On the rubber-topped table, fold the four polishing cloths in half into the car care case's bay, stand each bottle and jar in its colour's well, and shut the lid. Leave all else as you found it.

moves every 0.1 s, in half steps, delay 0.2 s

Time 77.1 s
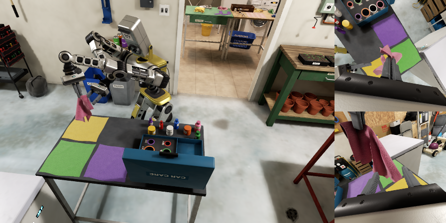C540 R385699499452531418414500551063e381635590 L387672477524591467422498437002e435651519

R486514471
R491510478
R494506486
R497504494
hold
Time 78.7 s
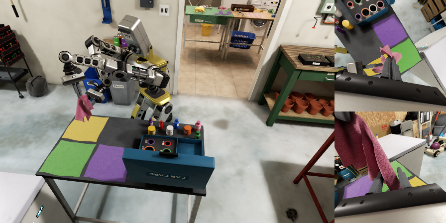C540 R380703490452531418414500551037e381640584 L387672477524591467422498437002e435651519

hold
hold
R500500500500500500490
R500500500500500500490
hold
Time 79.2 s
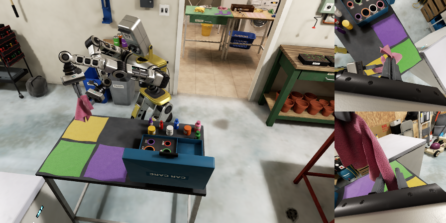C540 R380703490452531418414500550028e381640584 L387672477524591467422498437002e435651519

hold
R500500500500500500491
R500500500500500500491
hold
hold
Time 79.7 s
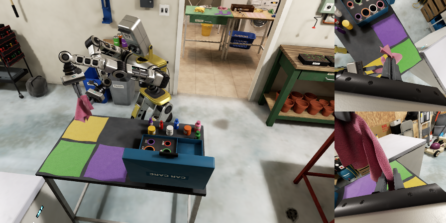C540 R380703490452531418414500550012e381640584 L387672477524591467422498437002e435651519

R500500500500500500494
R500500500500500500494
R500500500500500500495
R500500500500500500495
R500500500500500500495
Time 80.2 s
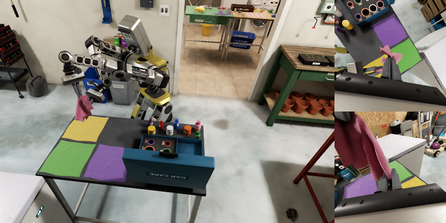C540 R380703490452531418414500550010e381640584 L387672477524591467422498437002e435651519

hold
hold
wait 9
R500500503 L500502500500502500500e510486493
R500500506501502499500 L499502501500504500500e519474488
R500500508506502497500 L496504502501510501500
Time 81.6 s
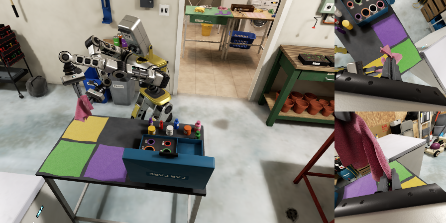C540 R380703490452531418414500550009e381640584 L387672477524591467422498437002e435651519

R502502510508502497500 L494506503503514503500
R499504513510502495500 L492508506503518503500
R499504516511500494500 L489510506503520503500e522484480
R499502521514500494500 L487514507503524503500
R501504523517500494500 L486514506503526503500
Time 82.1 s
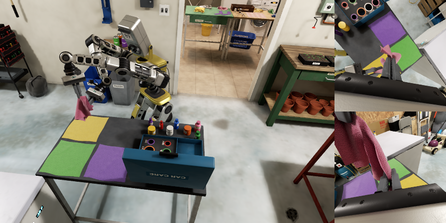C540 R380704492451536421415499552009e381638586 L386674478520592466416498445002e441643516

R499504524518500492500 L487514507503528503500
R498504526518500492500 L485516508503528503500
R499504527518498492500 L485518508500530503500
R499504527520498491500 L483518509500530503500
R499504527521498492500e499486524 L483518509500530503500
